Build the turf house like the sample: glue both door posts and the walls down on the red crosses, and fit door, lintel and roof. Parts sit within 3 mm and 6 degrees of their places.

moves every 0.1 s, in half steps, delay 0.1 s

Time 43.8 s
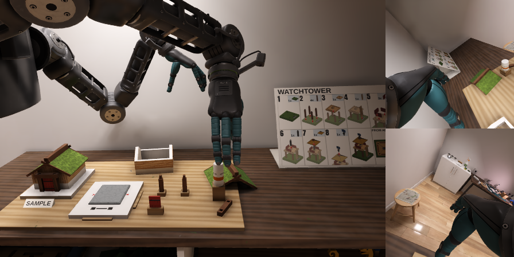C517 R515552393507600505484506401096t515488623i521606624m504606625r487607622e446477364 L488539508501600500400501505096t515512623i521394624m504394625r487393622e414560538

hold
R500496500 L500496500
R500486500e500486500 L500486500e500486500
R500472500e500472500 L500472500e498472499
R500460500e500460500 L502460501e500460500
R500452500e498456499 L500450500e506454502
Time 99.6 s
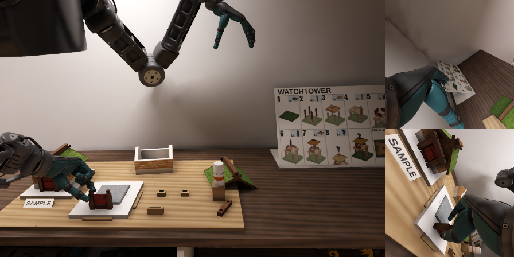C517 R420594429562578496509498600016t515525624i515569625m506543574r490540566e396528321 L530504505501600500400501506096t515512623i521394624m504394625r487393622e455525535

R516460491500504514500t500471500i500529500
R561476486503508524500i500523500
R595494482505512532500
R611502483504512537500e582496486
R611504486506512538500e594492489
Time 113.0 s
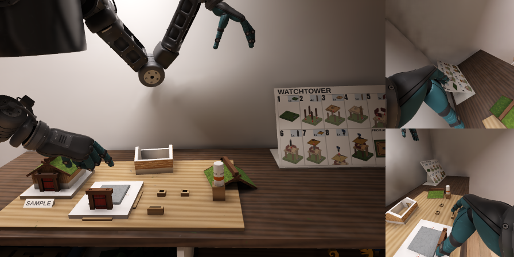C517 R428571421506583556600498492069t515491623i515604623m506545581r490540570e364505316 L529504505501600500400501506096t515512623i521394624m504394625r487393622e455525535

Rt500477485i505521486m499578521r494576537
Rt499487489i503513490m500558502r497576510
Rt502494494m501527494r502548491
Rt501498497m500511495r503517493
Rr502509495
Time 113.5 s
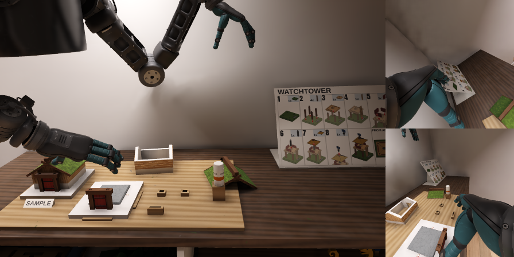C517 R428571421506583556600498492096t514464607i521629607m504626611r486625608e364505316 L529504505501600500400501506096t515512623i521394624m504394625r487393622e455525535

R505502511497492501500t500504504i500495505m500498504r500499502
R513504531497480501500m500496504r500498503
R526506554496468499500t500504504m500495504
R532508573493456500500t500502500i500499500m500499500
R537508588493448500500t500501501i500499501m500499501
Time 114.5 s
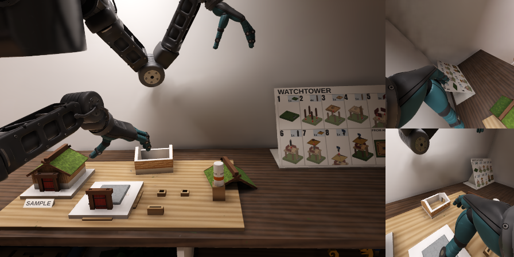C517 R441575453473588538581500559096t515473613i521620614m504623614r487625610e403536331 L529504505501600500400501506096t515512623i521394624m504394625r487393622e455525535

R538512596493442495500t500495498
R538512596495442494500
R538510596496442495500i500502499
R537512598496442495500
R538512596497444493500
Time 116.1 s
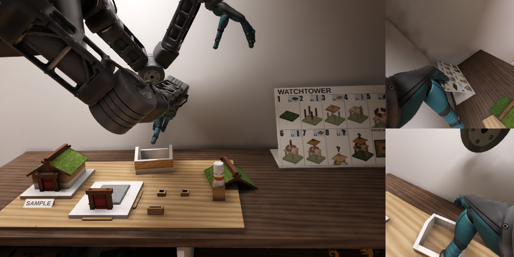C517 R459581500466594496495502600096t515469612i521624612m504624614r487625610e460526391 L529504505501600500400501506096t515512623i521394624m504394625r487393622e455525535

R494560498
R494564498503502499500
R494552501
R496540499503500499500
R496532499
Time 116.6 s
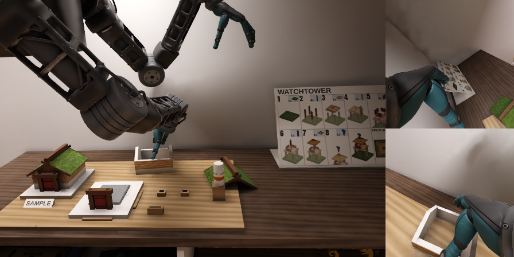C517 R458595500466594499496500600096t515469612i521624612m504624614r487625610e455529392 L529504505501600500400501506096t515512623i521394624m504394625r487393622e455525535

R496526499
R497514501
hold
hold
Rt500505503i500494505m500495504r500494504
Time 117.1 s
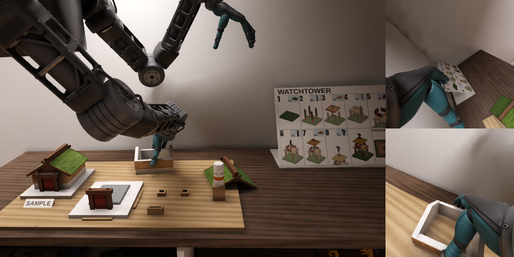C517 R457600500466594499496499600096t515469612i521624612m504624614r487625610e453530394 L529504505501600500400501506096t515512623i521394624m504394625r487393622e455525535

Ri500494504
Ri500493505m500495504r500495504
Rt500502501i500493504m500495503r500496503
Rm500495504r500496503
Rt500502501i500495503m500495503r500495503
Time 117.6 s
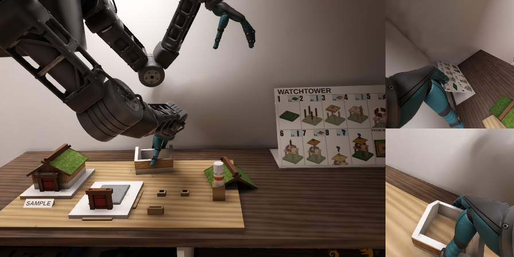C517 R457600500466594499496499600096t515475615i521615619m504617619r488618615e453530394 L529504505501600500400501506096t515512623i521394624m504394625r487393622e455525535

Rt500503502i500496503m500495503r500495503
Rt500504503i501496503m500494503r500495503
Rt500505503i500496503m500495503r500495503
Ri500500499m500495503r500495503
Rt500499499i500500499m500495502r500495502
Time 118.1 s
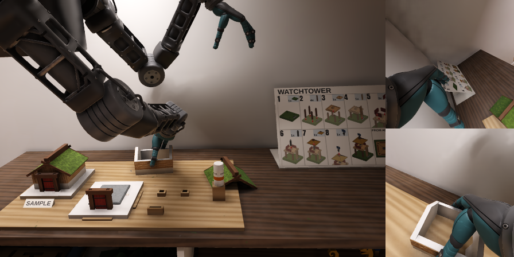C517 R457600500466594500496499600096t515478618i521612622m504609624r488610620e453530394 L529504505501600500400501506096t515512623i521394624m504394625r487393622e455525535

Rt500499499m500495501r500495501
Rm500495500r500495501
Rm500495500r500494500
Rm500495500r500494500
Rt500505502i500492503m500499500r500499500
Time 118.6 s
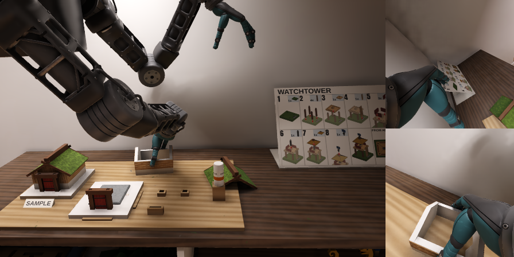C517 R457600500466594500496499600096t515477617i521611622m504603625r488603621e453530393 L529504505501600500400501506096t515512623i521394624m504394625r487393622e455525535

Rt499511504i500490504m500498501r500498501
Rt499515505i499488504m500497501r500497501
Ri499490503m500496500
Rt498510503m500494501
Ri499489504m500493501r500495501
Rt496507502
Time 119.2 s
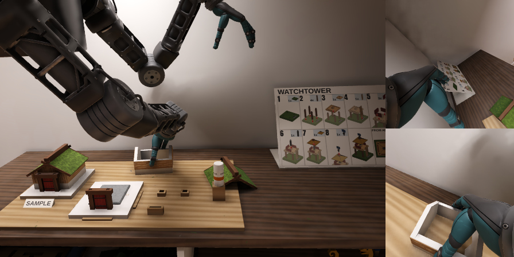C517 R457600500466594500496499600096t517483620i521608623m504604625r487603621e453530393 L530504505501600500400501506096t515512623i521394624m504394625r487393622e455525535

hold
R498500499500502500500
R496488492500508500500t495508502i500489504r501495501
R489474480500518500500
R480472465498534499500
R472478452498546499500
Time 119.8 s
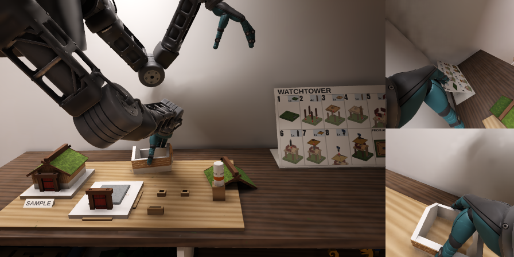C517 R456596497467594503505499600096t515482620i522607624m504603626r488603621e453532388 L530504505501600500400501506096t515512623i521394624m504394625r487393622e455525535

R467482446500552500500
R468482444502554501500
R470484445502556501500
R470486445500556500500
R470490445500556500500t497507501i499491503m501493500r501494501
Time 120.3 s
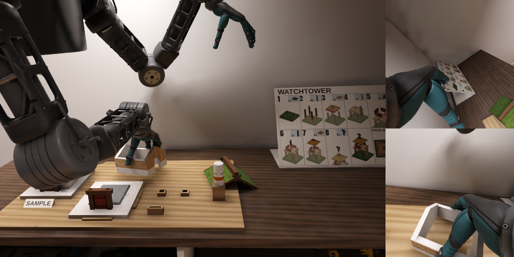C517 R448592483472594519552499585096t514482620i522607624m504603626r488603621e438541365 L529504505501600500400501506096t515512623i521394624m504394625r487393622e455525535

R470492445500556500500e385514455
R470492445500556500500
R470494445498556499500
R470496445498556499500
R470498445500554500500
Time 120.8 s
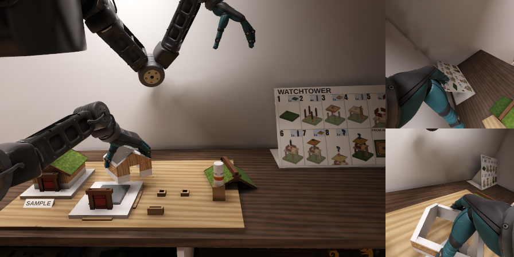C517 R439589468485594530588499548096t514482619i522607624m504603625r488603621e406544353 L529504505501600500400501506096t515512623i521394624m504394625r487393622e455525535

R468500444500554500500t499506502r500494502e401476488
R468502447498554499500e412474493
R471506454498550499500e426476498
R475512461498540499500i499493502r501496501
R484520470498524499500
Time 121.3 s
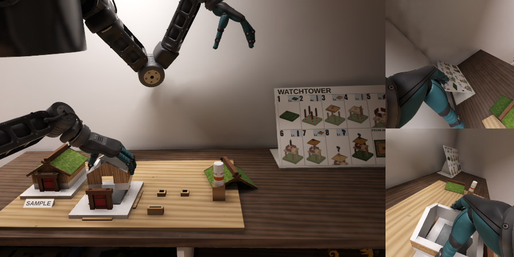C517 R432589454501594534600498502096t515481619i522606624m504602625r487602622e381538350 L529504505501600500400501506096t515512623i521394624m504394625r487393622e455525535

R493524478500512500500
R499518487
hold
hold
hold
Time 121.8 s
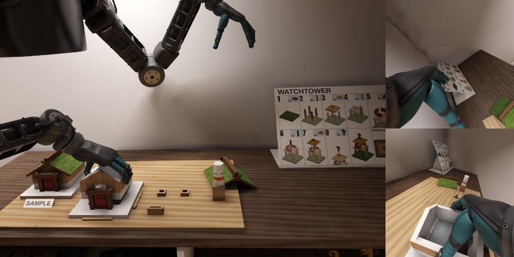C517 R430593450504594534600498494096t515481619i521606624m504602625r488602622e377536348 L529504505501600500400501506096t515512623i521394624m504394625r487393622e455525535

hold
R501502496502500497500
R502502489507502493500
R502504487510502492500i499495502m501495501r500496501
R501502488509502494500
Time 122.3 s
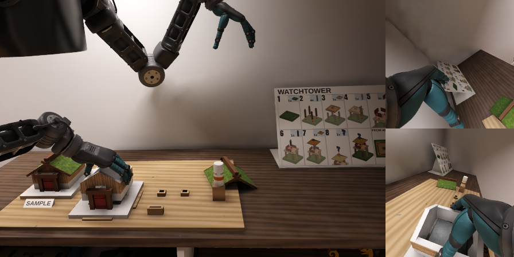C517 R431593449508593537600495493096t515481619i521606624m504602625r488602622e377535347 L529504505501600500400501506096t515512623i521394624m504394625r487393622e455525535

R502502494
R501504498
R501506498
R499508497
hold
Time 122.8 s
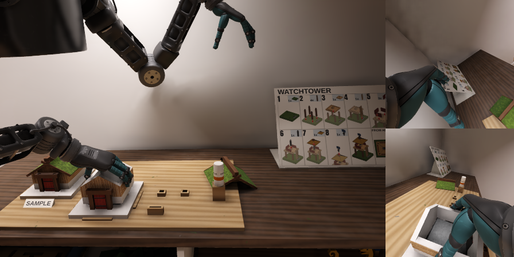C517 R431594448510591539599493492096t515481620i521606624m504602626r488603622e377535344 L529504505501600500400501506096t515512623i521394624m504394625r487393622e455525535

R500502500
hold
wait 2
R500500500503500499500
R498500499504500501500
R499502497503500499500
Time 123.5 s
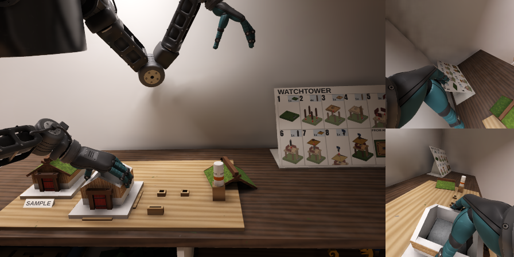C517 R431595448510591541599493492096t515481620i521606624m504602626r488603622e377535344 L529504505501600500400501506096t515512623i521394624m504394625r487393622e455525535

R500502500t499507502m500493501
R502504501
R502504501
R500504500
R499506502
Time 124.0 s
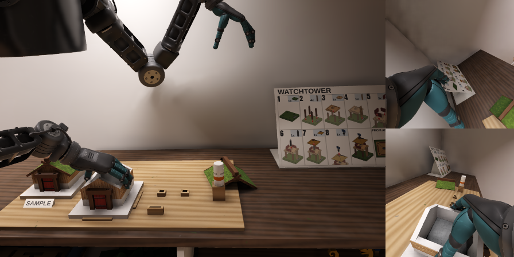C517 R431596448510591541599493492096t515481620i521606624m504602626r488603622e377534343 L529504505501600500400501506096t515512623i521394624m504394625r487393622e455525535

R497506501
hold
R497504498
R499504497
hold
R500504500t497507502i499495502
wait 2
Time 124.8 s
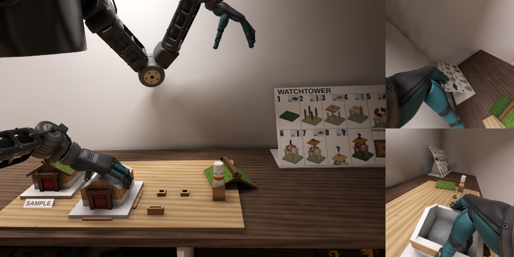C517 R431596447510591541599493493096t516481620i521607624m504603626r488603622e377534343 L529504505501600500400501506096t515512623i521394624m504394625r487393622e455525535

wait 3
Rt498503501i500498501m500496501r500498501
Rt501500500i501500500m500499500r500500501
Rt500498499i500502499m500502500r500502500
Rt500496497i500506497m500504498r500504499
Rt500493495i499513491m500511494r500511494
Rt503490492i499516488m500516490r500517489
Rt498492493i500512490r500512492
Rt498500499i500504496r500507495
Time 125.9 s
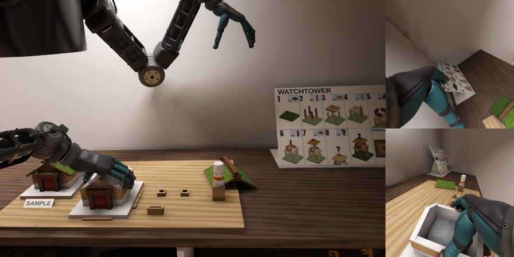C517 R431596447510591541599493492096t517472614i521618617m504614621r488615617e377535344 L529504505501600500400501506096t515512623i521394624m504394625r487393622e455525535

Ri500499501
Rt499505504
hold
Rt498503501
hold
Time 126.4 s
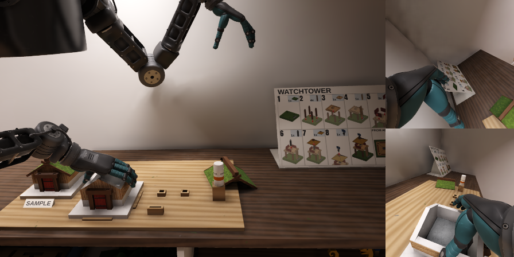C517 R431596447510591541599493492096t516473614i521621614m504621616r488622612e377535344 L529504505501600500400501506096t515512623i521394624m504394625r487393622e455525535

R498490496t499500499
R497474491
R496458485t500495498
R497448483e497486476
R496442485e497486476
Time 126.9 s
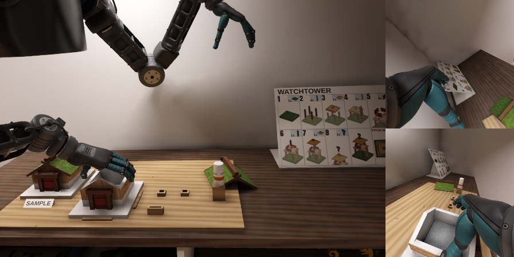C517 R431590445510591541599493492096t515475615i521621614m504621616r488622612e376533341 L529504505501600500400501506096t515512623i521394624m504394625r487393622e455525535

R496434488
R497438491
R497450493
R499468497
hold
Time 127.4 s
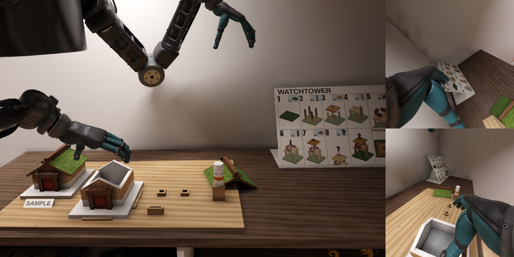C517 R430575442510591541599493492096t515472614i521621614m504621616r488622612e374529337 L529504505501600500400501506096t515512623i521394624m504394625r487393622e455525535

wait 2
R500500500
hold
Rt500502501i499498502m500493502r500499501
Rt501506504i497493505m500463501r500476506
Rt501510507i495488508m501434482r500437495
Rt500513508i495487508m502436462r502425468
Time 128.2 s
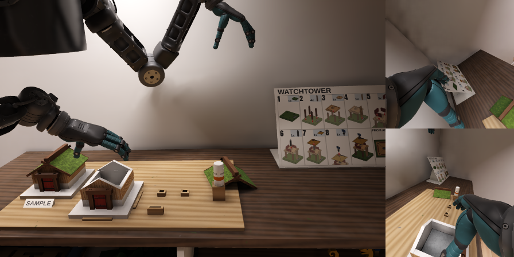C517 R430574442510591541599493492096t515474615i520619616m504609618r488616614e373529337 L529504505501600500400501506096t515512623i521394624m504394625r487393622e455525535

Rm502461460r503446451
Rt501506503r503479464
Rt500503501r501496485
Rm500499496r500499493
R504500501t499506501i500495501r500500495
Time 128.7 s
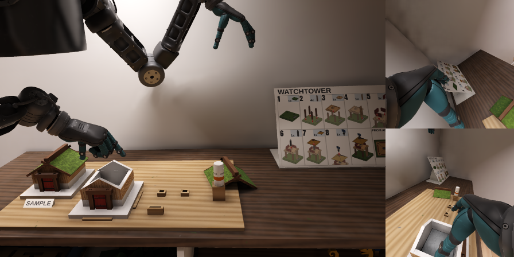C517 R430574442510591541599493492072t516487623i515604624m506544576r490540571e373529337 L529504505501600500400501506096t515512623i521394624m504394625r487393622e455525535

R521502505502498501500t500514501i500488501m500500499
R544504510501496503500t500515501i500488500
R569506516499494504500t500510500i500492499e543532522
R587508521499492504500t500508499i500491499e558540528
R598508523501492503500t500511500i500487500e568540532
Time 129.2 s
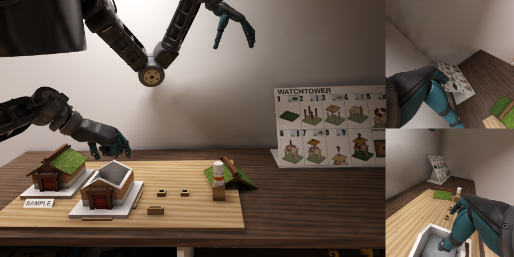C517 R438575445507591542600495495049t515503625i515590625m506544574r490540567e379533339 L529504505501600500400501506096t515512623i521394624m504394625r487393622e455525535

R598508523501492503500t500512500i500487500e571536534
R598508523499492504500t500511500i500488500e576532535
R600508524499492504500t500509500i500495500e580526535
R600508524499492504500t500507500i500495500e581520534
R600508524499492504500t500501500i500496500m500500499r500500499e582514532
